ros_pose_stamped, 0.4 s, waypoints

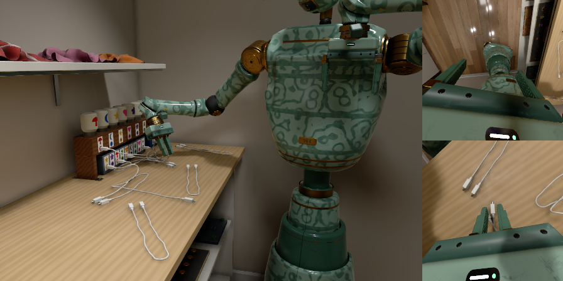R 223 -549 64, 5 50 -86, 100 -10 0, 21. L 295 141 358, 0 0 -100, 0 -100 0, 110. Base. Camera 1195 317 412, -81 -54 -22, -56 83 0
right_pose: {position: {x: 0.2225, y: -0.5486, z: 0.0642}, orientation: {x: -0.714, y: -0.649, z: -0.195, w: 0.176}}
right_gripper: {position: 0.0207}
left_pose: {position: {x: 0.2947, y: 0.1408, z: 0.3584}, orientation: {x: -1.000, y: -0.001, z: 0.000, w: 0.000}}
left_gripper: {position: 0.1100}
base: {forward: 0.0000, left: 0.0000, turn_left: 0.000}

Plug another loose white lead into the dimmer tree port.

right_pose: {position: {x: 0.1998, y: -0.5490, z: 0.0468}, orientation: {x: -0.575, y: -0.775, z: -0.158, w: 0.208}}
left_pose: {position: {x: 0.2947, y: 0.1410, z: 0.3585}, orientation: {x: -1.000, y: -0.001, z: 0.000, w: 0.000}}
base: {forward: 0.0000, left: -0.0001, turn_left: 0.000}
